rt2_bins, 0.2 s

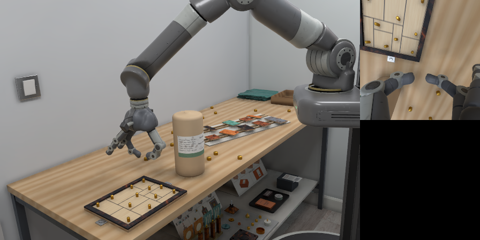R 658 202 75, 2 -2 -100, 96 -28 2, 24, tips 0 -25 158, 30 123 158, 0 23 160, -30 124 158. Base. Camera 268 1203 510, 24 -93 -28, -97 -23 -5

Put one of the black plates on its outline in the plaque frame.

0 140 84 128 128 128 151 213 128 128 128 128 128 128 128 128 128 128 127 129 128 128 128
